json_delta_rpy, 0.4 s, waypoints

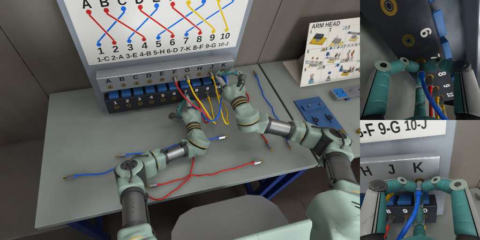R 693 -183 1044, 100 3 -1, 2 -82 -57, 9, tips 0 -14 131, 11 4 131, -11 4 131. L 694 -32 918, 100 -6 -6, 7 9 99, 9, tips 0 15 132, 9 -5 132, -10 -6 131. Base. Camera 74 168 1698, 55 -16 -82, -23 -97 3

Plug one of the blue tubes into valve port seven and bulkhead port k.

{"right": {"position": {"x": 13.3, "y": -0.1, "z": -0.1}, "rotation": {"roll": 0.0, "pitch": -0.1, "yaw": -0.1}, "grip": 0.00, "thumb": {"thumb_x": 0.0, "thumb_y": 12.7, "thumb_z": -8.4}, "index": {"index_x": -15.7, "index_y": -8.3, "index_z": -12.4}, "middle": {"middle_x": 16.8, "middle_y": -9.5, "middle_z": -14.3}}, "left": {"position": {"x": 14.6, "y": -0.1, "z": -0.6}, "rotation": {"roll": 0.0, "pitch": 0.3, "yaw": 0.0}, "grip": 0.00, "thumb": {"thumb_x": 0.0, "thumb_y": -12.0, "thumb_z": -7.2}, "index": {"index_x": -15.0, "index_y": 7.9, "index_z": -11.5}, "middle": {"middle_x": 15.1, "middle_y": 8.4, "middle_z": -11.2}}, "base": {"forward": -0.2, "left": 0.0, "turn_left": 0.0}}
